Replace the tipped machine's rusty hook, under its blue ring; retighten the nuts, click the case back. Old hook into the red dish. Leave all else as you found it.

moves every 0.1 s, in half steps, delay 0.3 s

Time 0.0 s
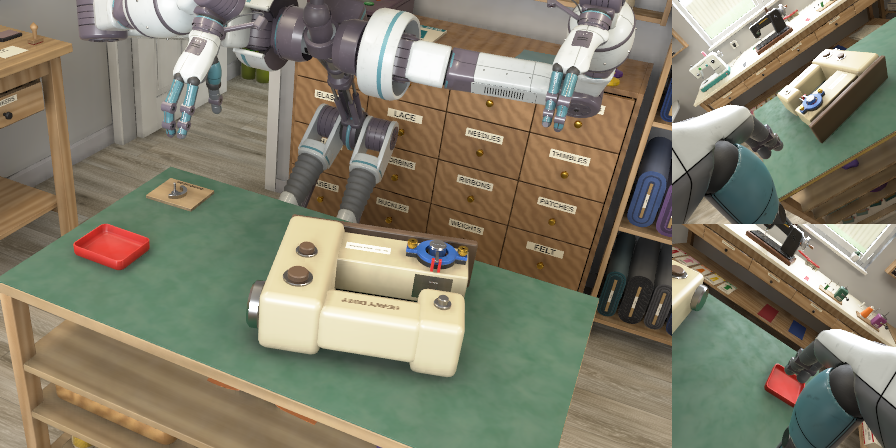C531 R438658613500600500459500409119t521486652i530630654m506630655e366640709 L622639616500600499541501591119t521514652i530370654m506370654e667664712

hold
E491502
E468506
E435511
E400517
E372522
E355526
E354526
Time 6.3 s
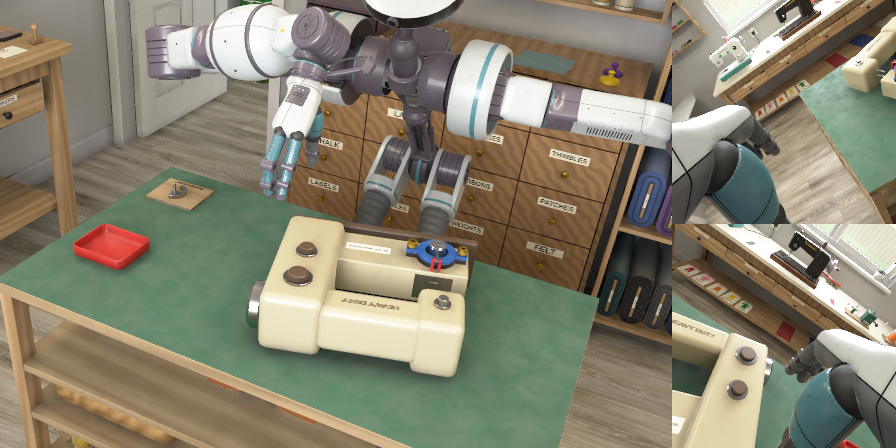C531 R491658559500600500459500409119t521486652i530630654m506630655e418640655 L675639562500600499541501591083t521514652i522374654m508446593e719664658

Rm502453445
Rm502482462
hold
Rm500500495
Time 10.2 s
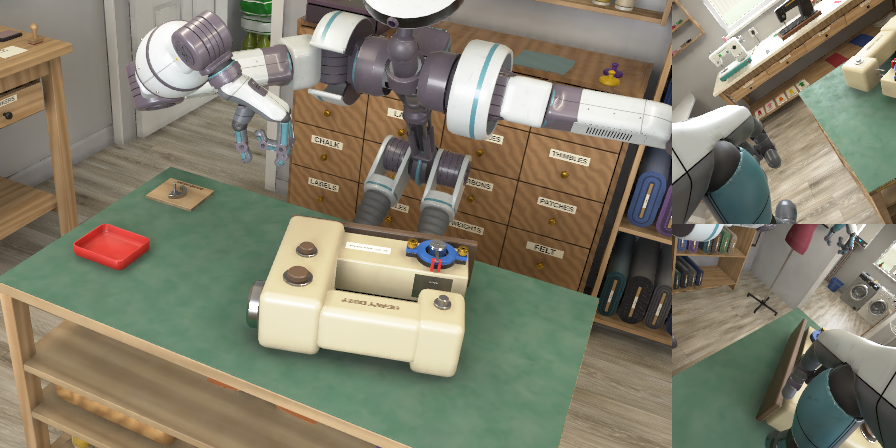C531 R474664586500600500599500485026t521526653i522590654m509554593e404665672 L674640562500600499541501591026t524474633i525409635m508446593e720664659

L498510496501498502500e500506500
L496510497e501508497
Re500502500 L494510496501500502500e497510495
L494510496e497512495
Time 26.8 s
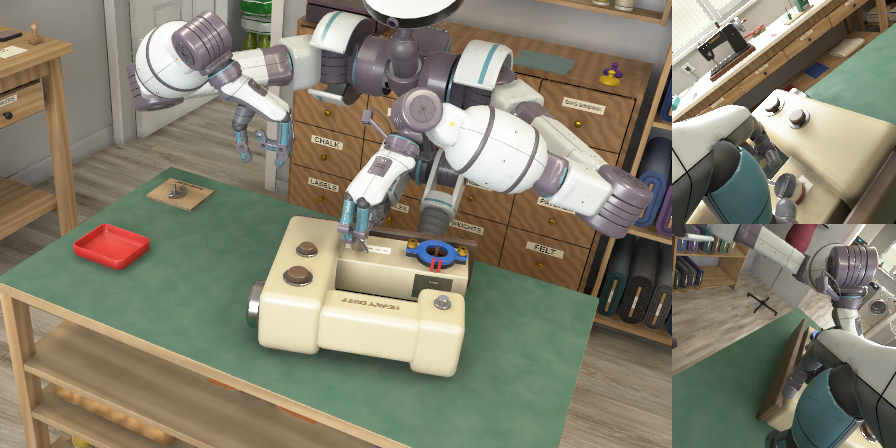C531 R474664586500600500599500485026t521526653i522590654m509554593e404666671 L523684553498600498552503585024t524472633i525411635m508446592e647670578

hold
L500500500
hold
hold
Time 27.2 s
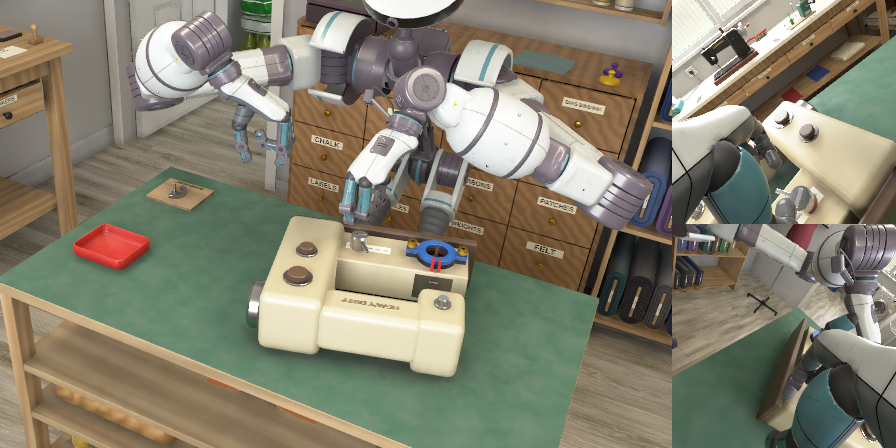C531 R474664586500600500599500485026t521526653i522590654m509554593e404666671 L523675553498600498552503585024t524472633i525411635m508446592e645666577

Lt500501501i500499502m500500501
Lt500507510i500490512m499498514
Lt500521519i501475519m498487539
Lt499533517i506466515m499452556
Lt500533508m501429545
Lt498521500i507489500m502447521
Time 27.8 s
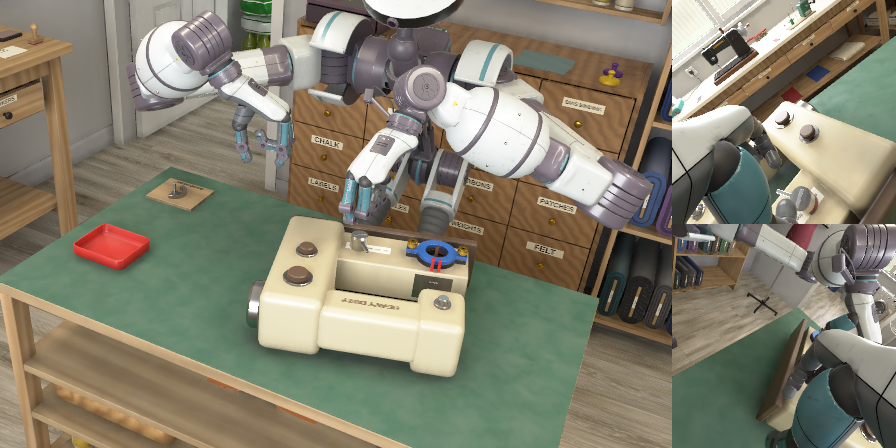C531 R474664586500600500599500485026t521526653i522590654m509554593e404666671 L523675553498600498552503585027t524474636i525408640m508446596e645666577

Li504495499m502470502
Lt498503499i503496499m501487499
hold
hold
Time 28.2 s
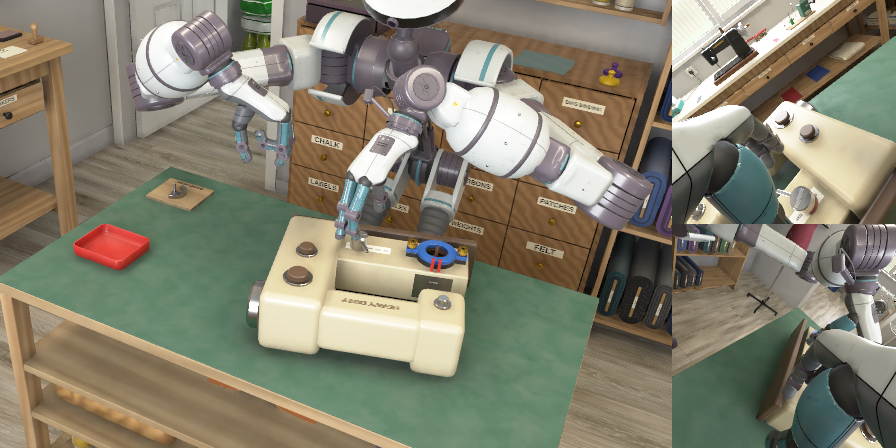C531 R474664586500600500599500485026t521526653i522590654m509554593e404666671 L523675553499600498552503585113t524511653i531374654m508382655e645666577

hold
hold
hold
L509500500500508500500t500493501i500505501m500502500
L517500498500516500500t500490501i500508501m500506500
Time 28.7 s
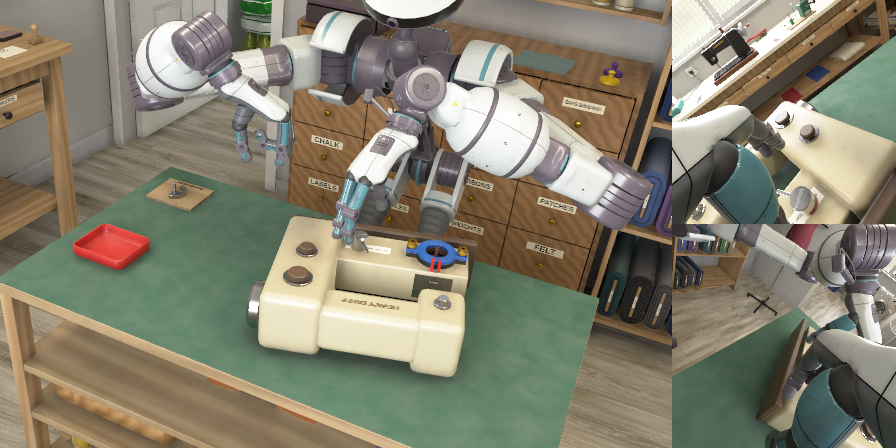C531 R474664586500600500599500485026t521526653i522590654m509554593e404666671 L523675553498600498552503585119t522514652i534370654m509370654e645666577

L527500495500530500500t499488501i500510500m500509500
L529498495500540500500t499489500i500510500m500511500
L531498495501552502500t499489500i500510500m500511500e553510525
L531500495503560501500t500489500i500510500m500511500e550510524
L535500494503568501500t500489500i500511500m500511500
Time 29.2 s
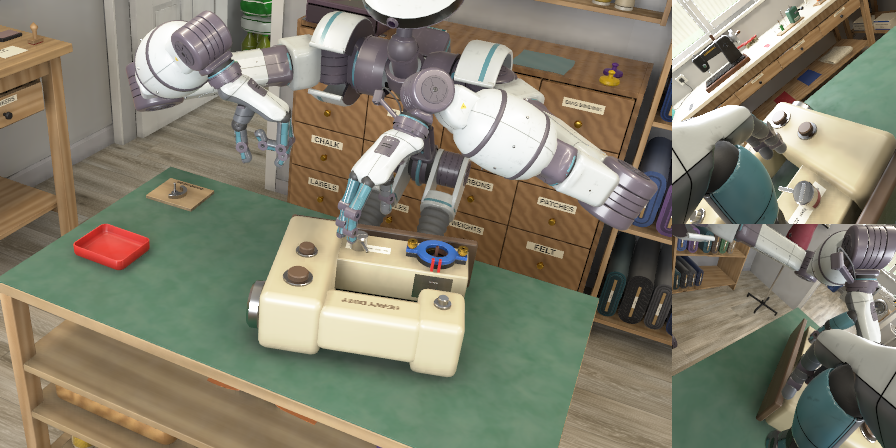C531 R474664586500600500599500485026t521526653i522590654m509554593e404666671 L526675553499600498561503579107t522504653i534379655m509375654e649667579

L537502493503574501500t500489500i500511500m500511500
L537500493501576502500t500489500i500511500m500511500
L537500493501574502500t500489500i500511500m500511500
L536500495502574499500t500491500i500511500m500511500
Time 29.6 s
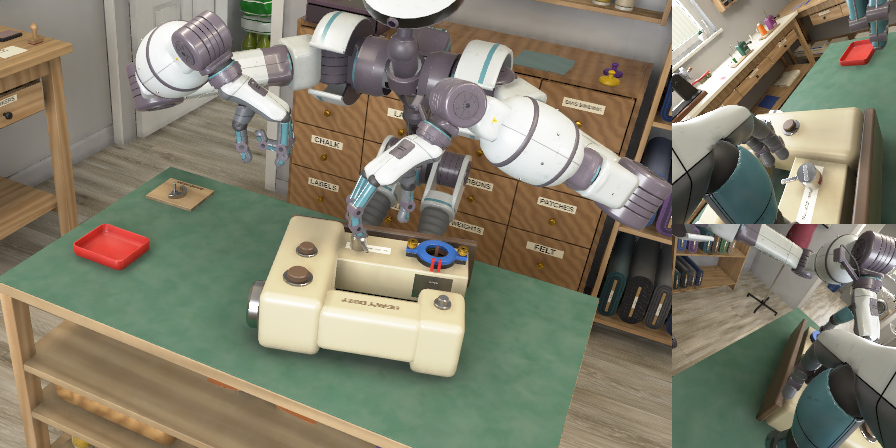C531 R474664586500600500599500485026t521526653i522590654m509554593e404666671 L532675552498600498587502549080t521491653i534392654m509389654e658669583

L536500495502576499500t500492500i500511500m500511500e477510489
L535500494502576499500t500492500i500511500m500511500e468506485
L537500493502576499500t500492500i500505500m500510500e461504481
L536500495504576498500t500498500i500504500m500504500e450504476
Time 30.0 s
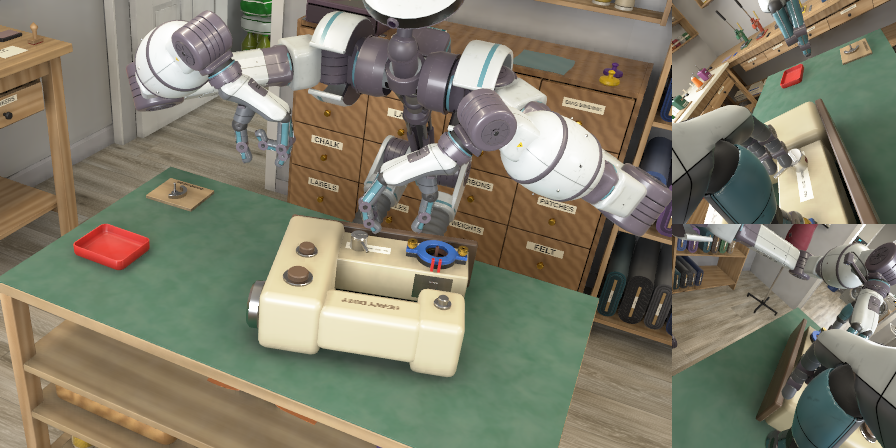C531 R474664586500600500599500485026t521526653i522590654m509554593e404666671 L540675551497600499600503499053t521478653i534406654m509403654e660673584

L536500495503576496500t500498500m500503500e448502477
L533500495501574497500t500501500i500501500m500500501e448494477
L534500496501574497500t501494499i500503499m500503499e461472481
L536500495501576497500t500498500i500500501m500501500e471442483
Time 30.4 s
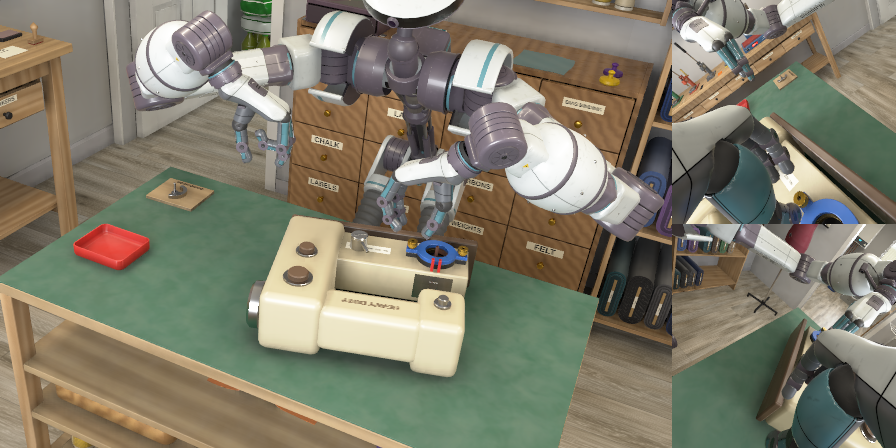C531 R474664586500600500599500485026t521526653i522590654m509554593e404666671 L547675550497600501586503449034t521470653i534415655m509415654e654675581

L536498495500574496500t500496500i500502500m500502500e483418488
L530498496500564496500t501491498i499504499m500505499e494404496
L523498497501552497500t500500501i500499499m500499500e502388504
L521498498499546498500i500498500m500498500e505378511
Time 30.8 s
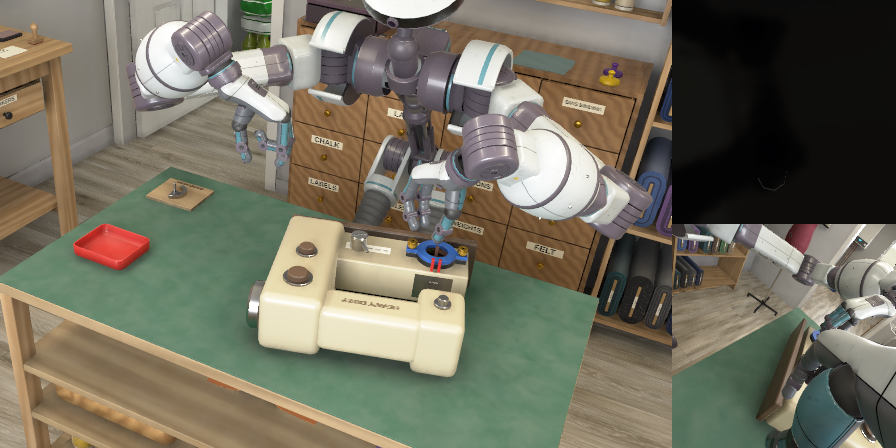C531 R474664586500600500599500485026t521526653i522590654m509554593e404666671 L554675549497600502550503413029t522467653i534418654m509417654e647670578

Re500504500 L523500497499544498500t499505501m500497501e498378514
L523498497499546498500e489376519
L522500495499546498500e481382521
L522500495497548499500e477384525
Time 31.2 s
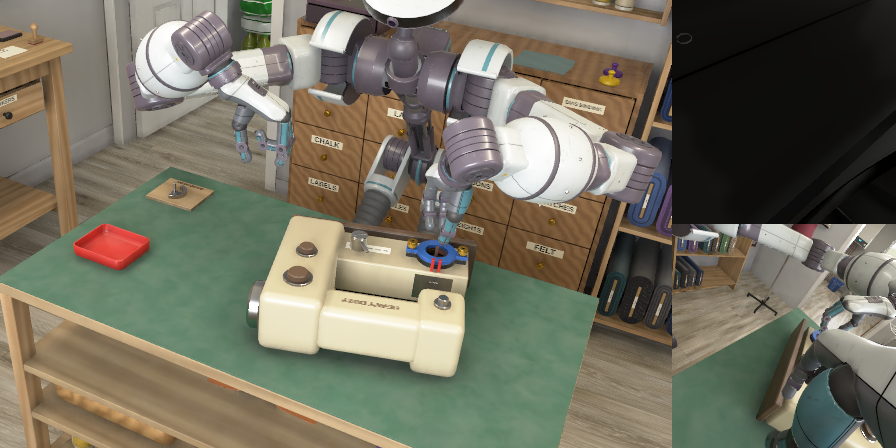C531 R474664586500600500599500485026t521526653i522590654m509554593e404666671 L559675548499600503513503401027t522465653i533418654m509418654e646649578

L527502495499552498500e472388530
L530504496499554498500e470400529
L528506497499550498500e477426525
L521514498499538498500e489462514
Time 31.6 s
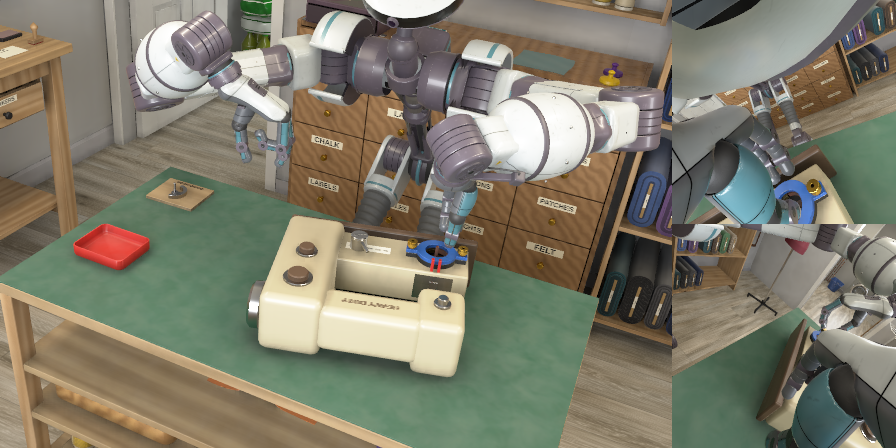C531 R474664586500600500599500485026t521526653i522590654m509554593e404666671 L564675548500600502481502402030t521467653i533417654m509417654e644626582

L513526498499522498500
L506534499499510498500
L502528499
L500516500
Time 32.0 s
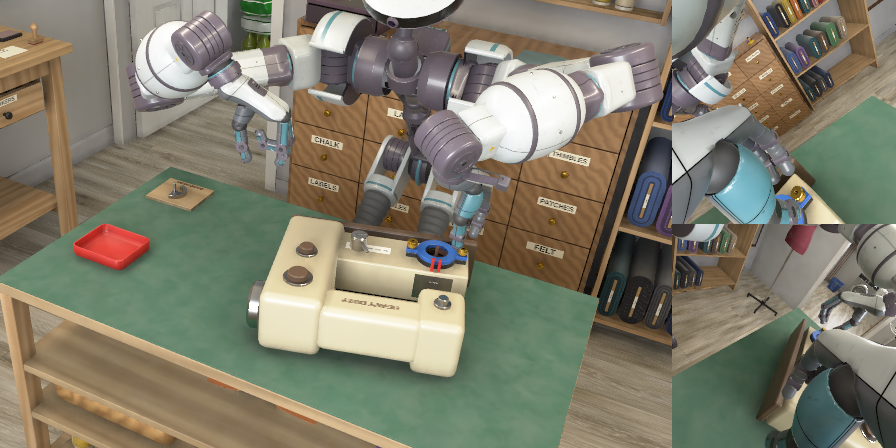C531 R474664586500600500599500485026t521526653i522590654m509554593e404666671 L570677547501600502450502414030t521467653i533417654m509417654e640611587

L498508501e506516495
Le506518495
hold
hold
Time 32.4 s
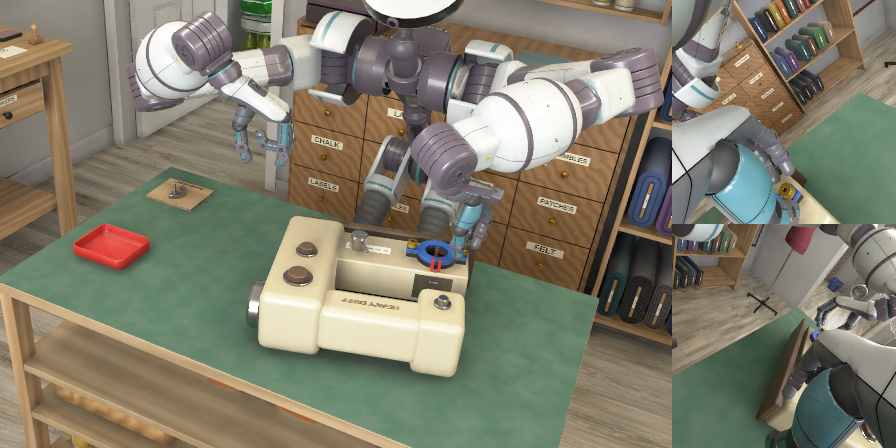C531 R474664586500600500599500485026t521526653i522590654m509554593e404666671 L570682547501600502446502416030t521467653i533417654m509417654e640613586

hold
hold
hold
hold
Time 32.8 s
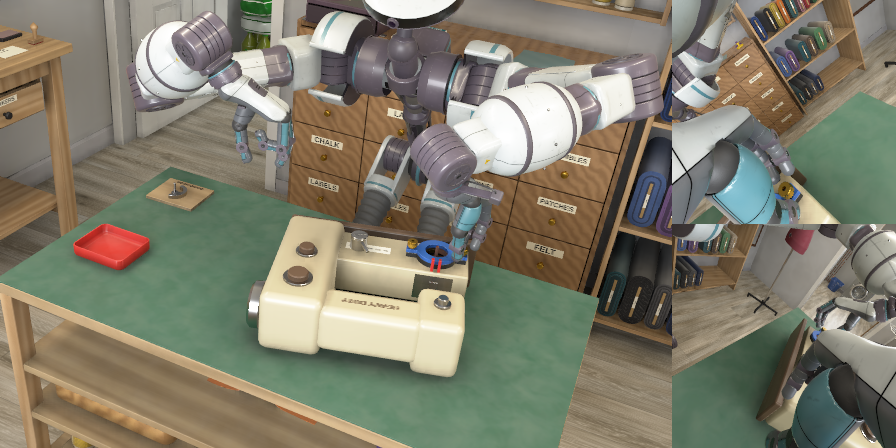C531 R474664586500600500599500485026t521526653i522590654m509554593e404666671 L570682547501600502446502416030t521467653i533417654m509417654e641615585

L502502499t500496500i500502500m500503500
L503502501t500494500i500504500m500505500
Lm500505500
Lt500496500i500504500m500505500
Lt500496500i500504500m500505500
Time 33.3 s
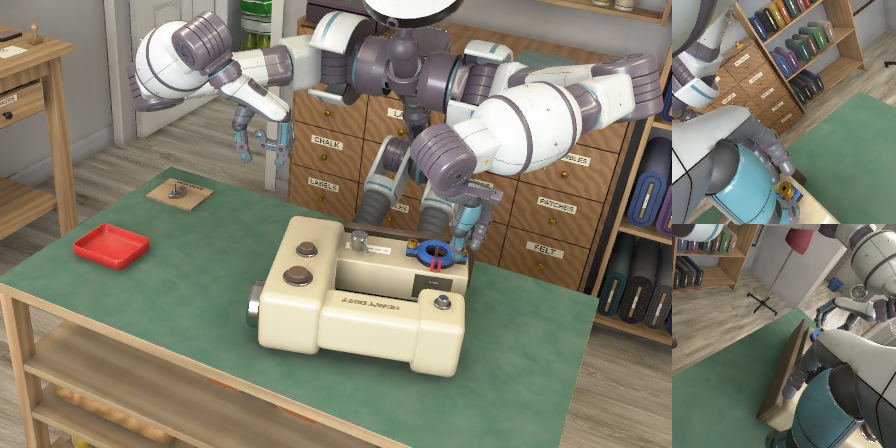C531 R474664586500600500599500485026t521526653i522590654m509554593e404666671 L570683547501600502446502416027t521465653i533418654m509418655e641615585

Li500504500m500505500
Lt500501500i500504500m500505500
Li500504500m500505500
Li500504500m500505500
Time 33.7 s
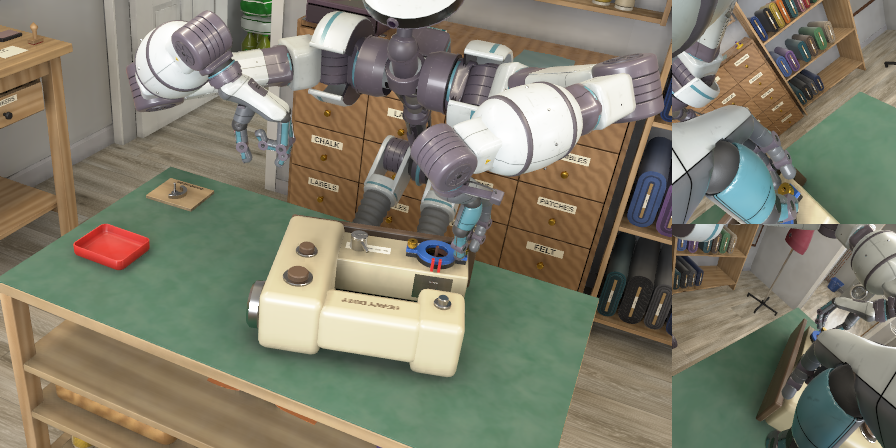C531 R474664586500600500599500485026t521526653i522590654m509554593e404666671 L571683547501600502446502416016t521460653i533423654m509425655e641616585

Li500504500m500500499
Li500504500m500499499
Li500505500
Li500505500
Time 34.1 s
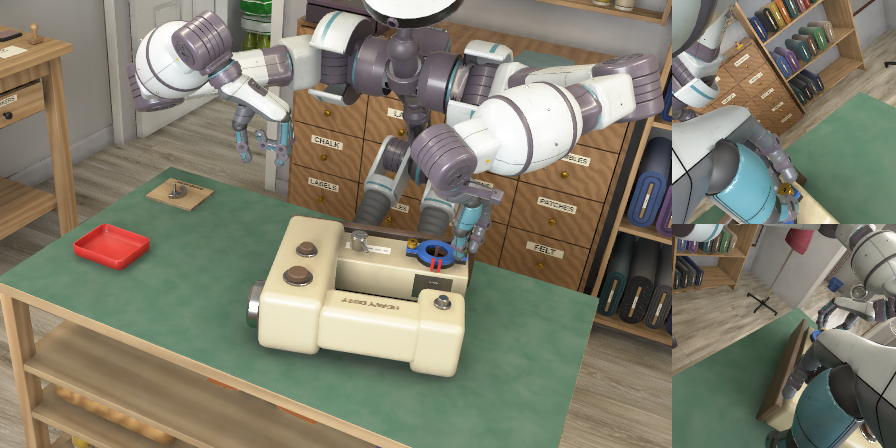C531 R474664586500600500599500485026t521526653i522590654m509554593e404666671 L571683547502600502446502416012t521461653i534428654m509429655e641616585

Lt500495499i500501499m500502499
Lt501488497i499504498m500505498
Lt501483495i498506497m499507497
Lt501488497i498505498m499505498
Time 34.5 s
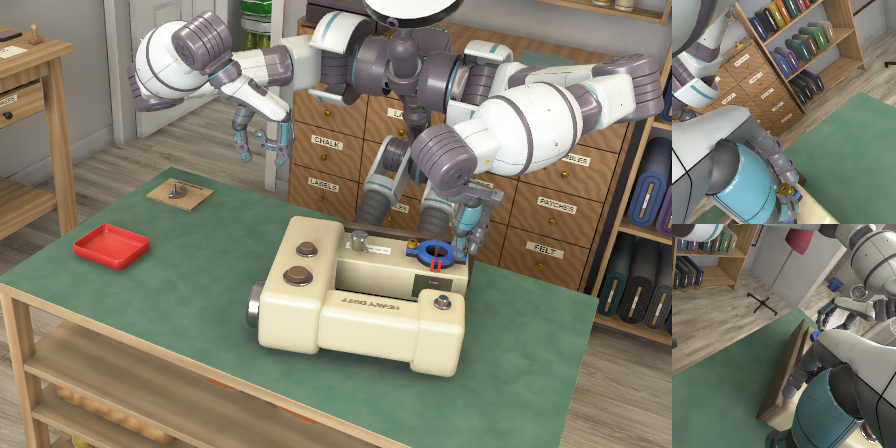C531 R474664586500600500599500485026t521526653i522590654m509554593e404666671 L571683547502600502446502416011t521461653i534432655m509428654e641616585

L500500500500488500500i498506498m500506498e508510498
L501500502500468500500e521526496
L500500500500440500500t501489497e535538498
L502500499501412502500e556546505
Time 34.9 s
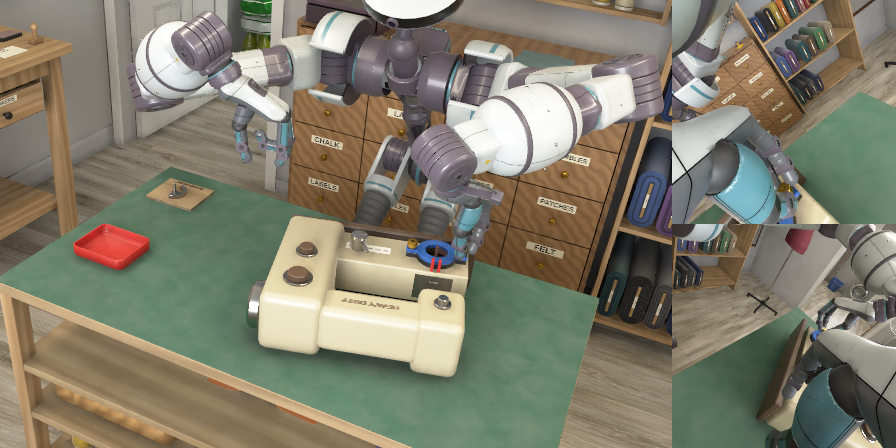C531 R474664586500600500599500485026t521526653i522590654m509554593e404666671 L571683547502600502446502416007t521458653i533431654m508429654e641616585

L500500500501394502500t501486496i499507497m499506497e578562512
L502500499499388503500t502485496i499508497m499507497e595578519
L502502499499388503500t502483494i498509496m499508496e602582529
L502500499499386503500e606576541
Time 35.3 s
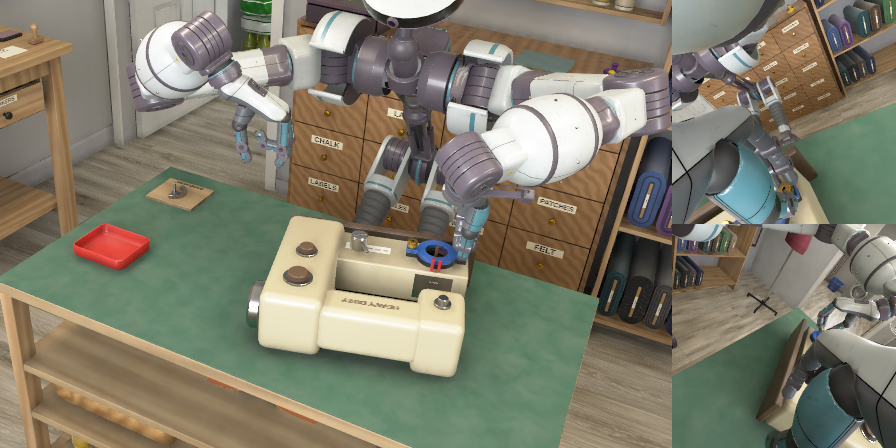C531 R474664586500600500599500485026t521526653i522590654m509554593e404666671 L571683547501600502490502401007t521458653i533431655m509429654e647622585

L500500500501386502500t502484495
L500500500499386503500i498509497e604550564
L502500499497390504500
L502500499497392504500
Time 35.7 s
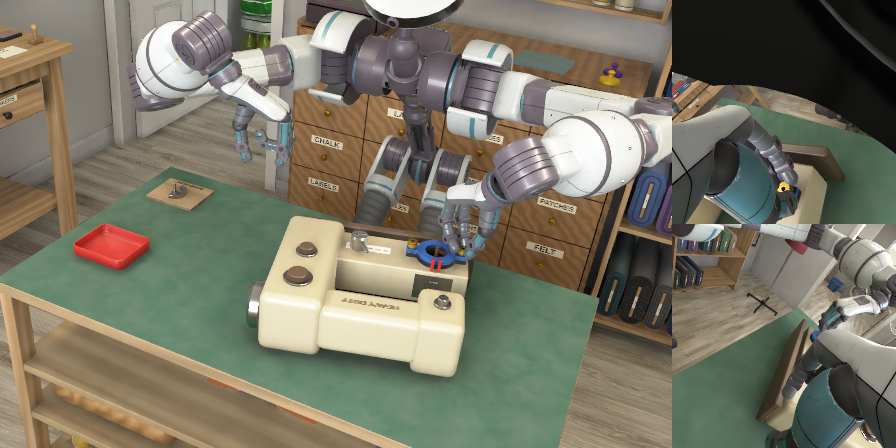C531 R474664586500600500599500485026t521526653i522590654m509554593e404666671 L571683547500600501562501422006t521457652i533431654m509429654e666636590

L502500499497398504500
L501500497497406504500e557510556
L501500497497414504500
L501500497496418502500
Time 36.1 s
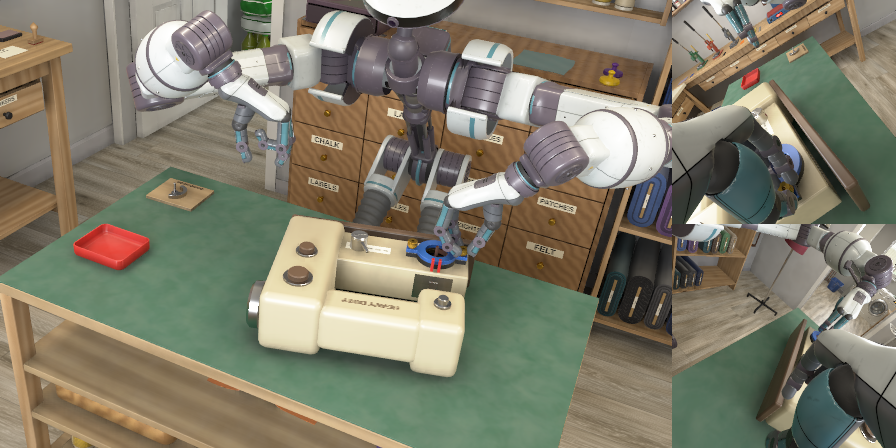C531 R474664586500600500599500485026t521526653i522590654m509554593e404666671 L571683547500600501599500486007t522457653i534431654m509430654e684644602

L501500497496418502500e521524519
L501500497498420501500
L501500497498416501500e496518493
L501500497497414499500e482514478
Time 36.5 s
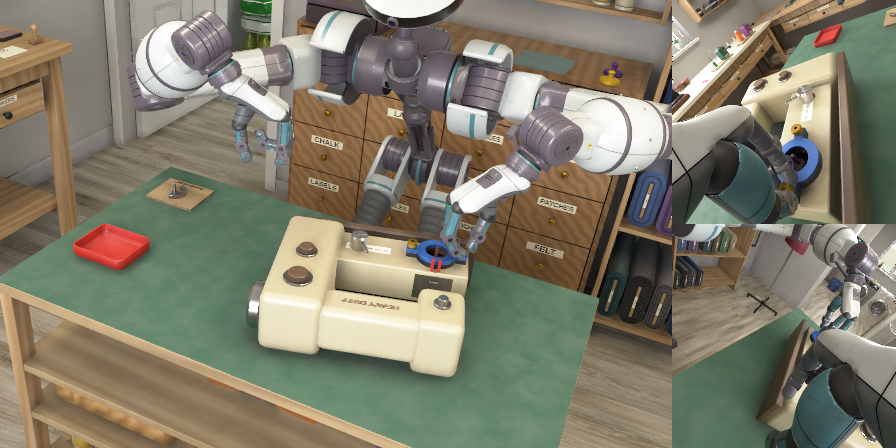C531 R474664586500600500599500485026t521526653i522590654m509554593e404666671 L570683547499600500590501544007t522457653i534431655m509430654e693645611

L501500497497408499500
L501500497499404498500t500484495
L501500497499400498500
L499500498500394496500
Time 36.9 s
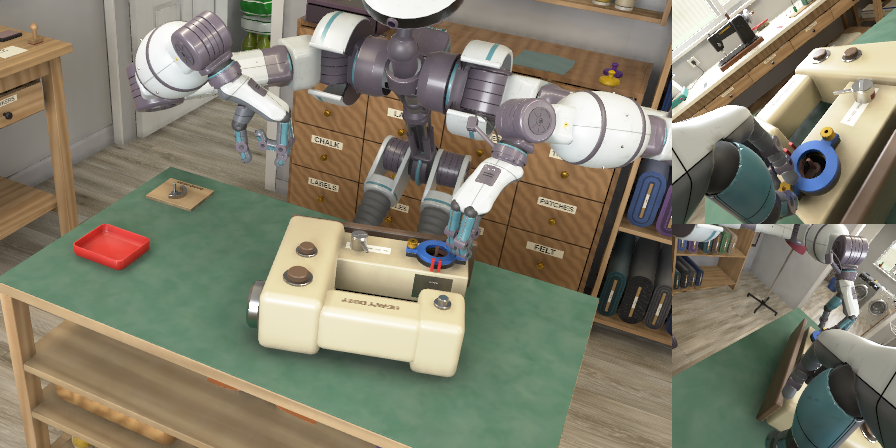C531 R474664586500600500599500485026t521526653i522590654m509554593e404666671 L570683547498600499551502586006t522458653i534431655m509430653e693649610

L499500498500390496500e400464423
L499502498500388496500e391454427
L500500500500392496500e394422446
L500500500502406495500e406394469
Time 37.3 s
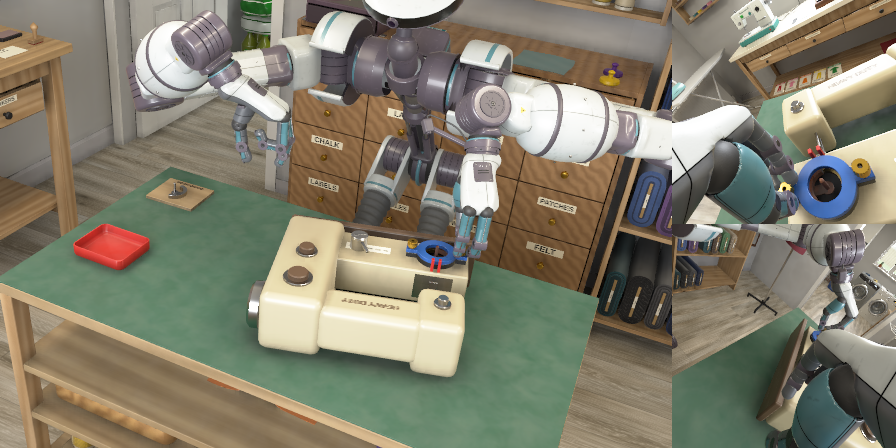C531 R474664586500600500599500485026t521526653i522590654m509554593e404666671 L570683547499600498482501598006t522458653i534432654m509431653e681646599

L502500499502420495500e420384489
L503500501502428495500e428392498
L503500501503418496500e421402499
L502500499502404499500e415412500
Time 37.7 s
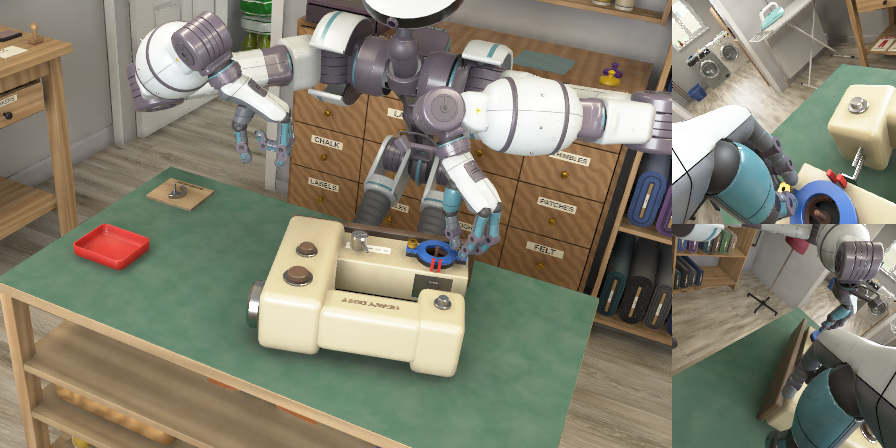C531 R474664586500600500599500485026t521526653i522590654m509554593e404666671 L570683547500600498423501564006t520458653i533432654m509430653e663633589

L502500499501410497500e428434500
L503498501501432497500e450464498
L503500501502460499500
L503500501502480499500
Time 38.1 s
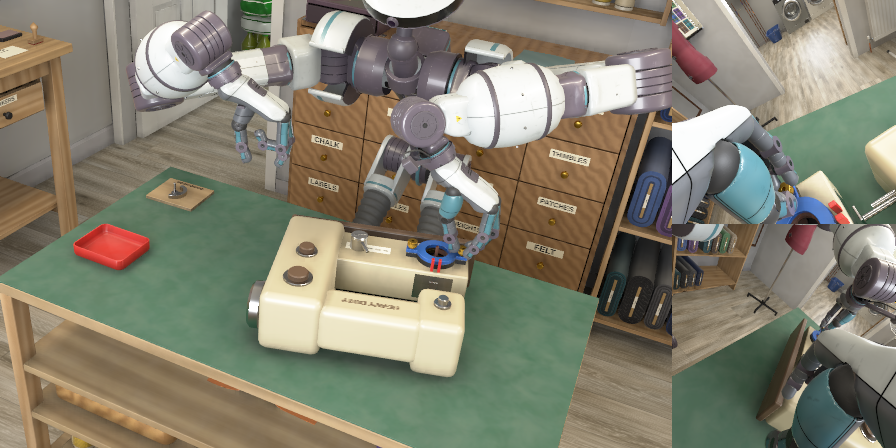C531 R474664586500600500599500485026t521526653i522590654m509554593e404666671 L570683547501600499401501510006t520458653i533432654m509430653e648613589

hold
L501500502500498500500
hold
hold
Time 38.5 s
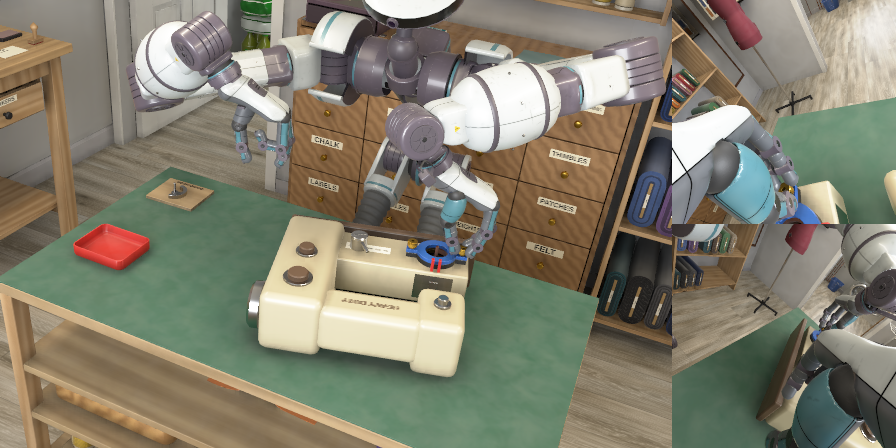C531 R474664586500600500599500485026t521526653i522590654m509554593e404666671 L570683547502600500401502484006t520458653i533433654m509430653e641609589

Lt502485496i499506498m500506498e499494503
L501498502t501494498i500503499m500502499
Lt500501500i500499500m500500499
L503498501m500499500
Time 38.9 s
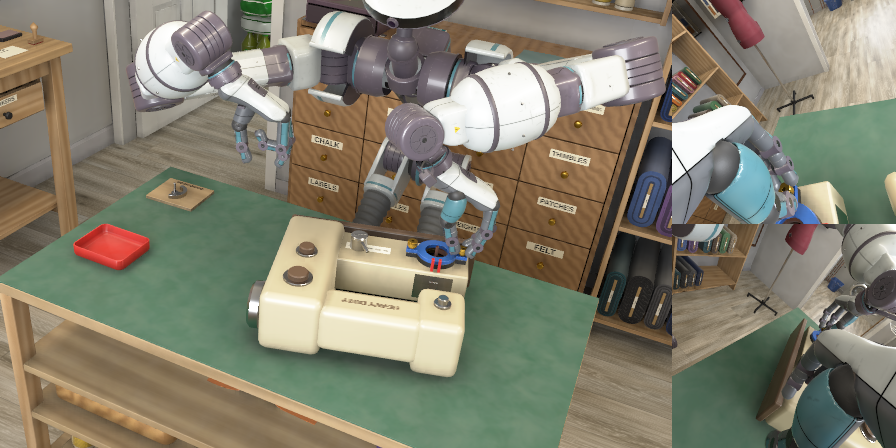C531 R474664586500600500599500485026t521526653i522590654m509554593e404666671 L570683547502600500401502483006t520458653i533432654m509430653e641609588

Li499499500m500499500
L500498500500504500500t500500499i500499500m500499500
L498498501500522500500t500501500i500497500m500497500
L500498500500546500500t500505500i500492500m500494500
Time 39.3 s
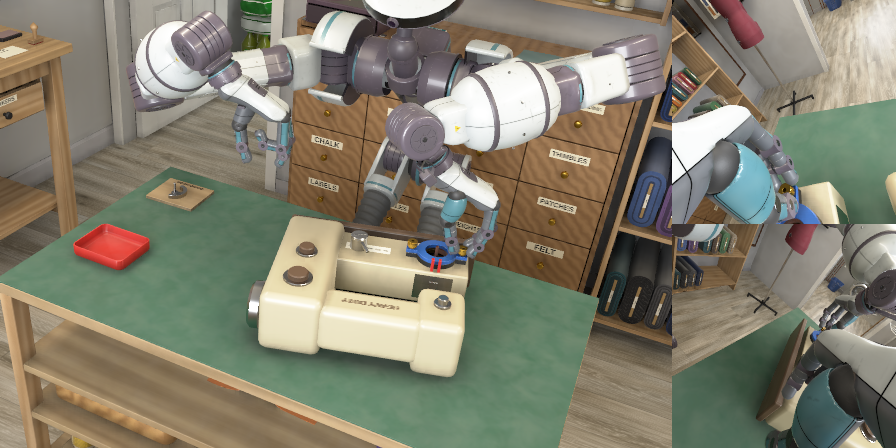C531 R474664586500600500599500485026t521526653i522590654m509554593e404666671 L571682547502600500401502483010t520461653i534431654m509429654e641608589

L501498502500576500500t501507500i500489500m500492501
L501498502500598500500t501504500m500493501e571528516
L501498502501610502500t501500500e592560514
L503500501501612502500e607584518
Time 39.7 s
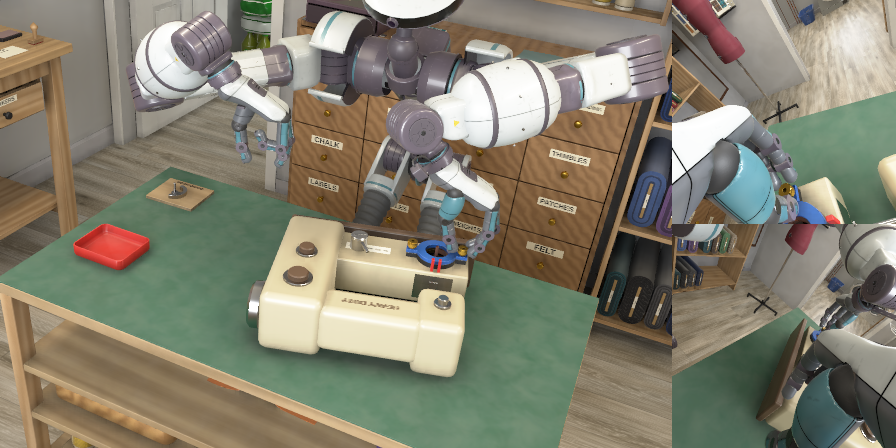C531 R474664586500600500599500485026t521526653i522590654m509554593e404666671 L571682547502600500400502504018t520464653i533426654m509425654e642608589

L502502499499614503500e615602525
L500502500499614503500e617614533
L503500501499612503500
L504500500499612503500
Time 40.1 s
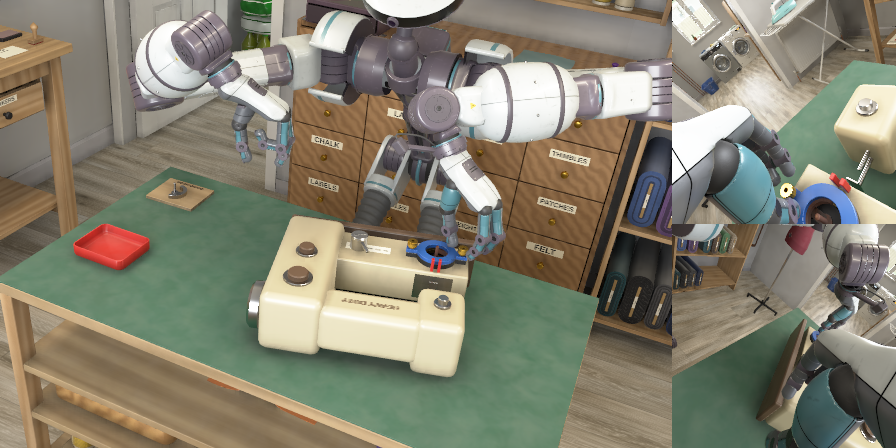C531 R474664586500600500599500485026t521526653i522590654m509554593e404666671 L570682547502600500430502571026t521465653i534419655m509419655e658617592

L503498501500610504500
L503500501500606504500
L502502499501598506500
L501500497501592506500
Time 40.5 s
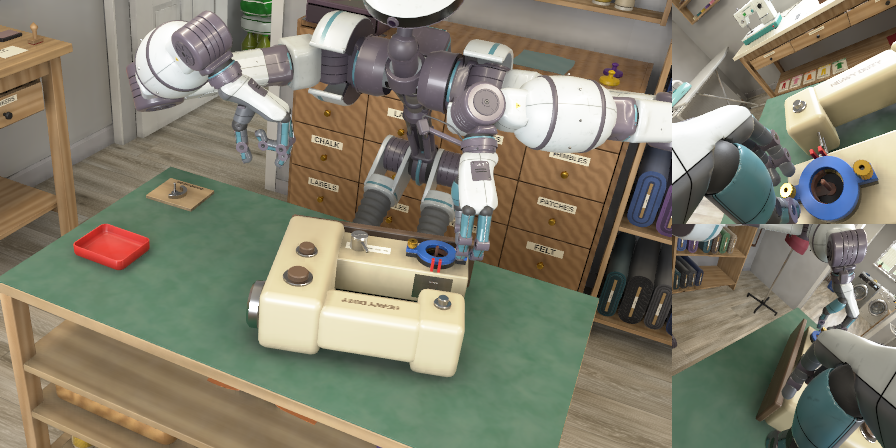C531 R474664586500600500599500485026t521526653i522590654m509554593e404666671 L571682547502600498500502600026t521465653i534419655m509419655e680636600

L501500497501586506500e531522531
L501500497500584504500
L502498499502584504500
L501500497504584503500
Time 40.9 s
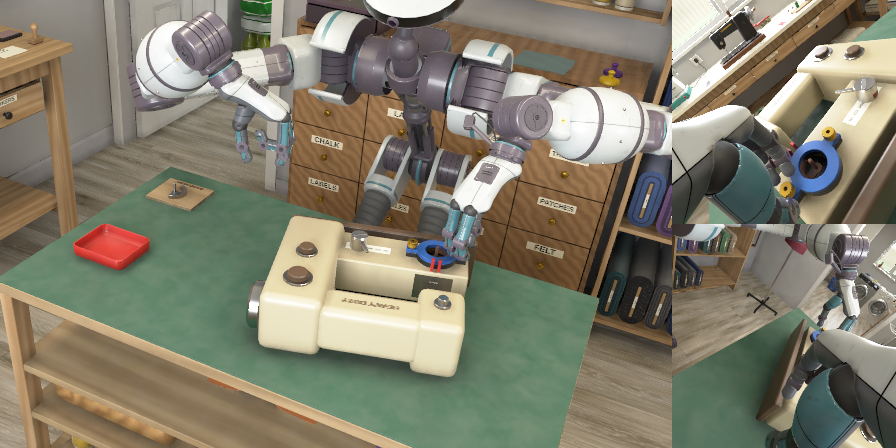C531 R474664586500600500599500485026t521526653i522590654m509554593e404666671 L571682547500600498562501579026t521465653i534419655m509419655e692646610

L499500498504586503500
L499500498503586501500e467494465
L499500498503592501500
L499500498503598501500
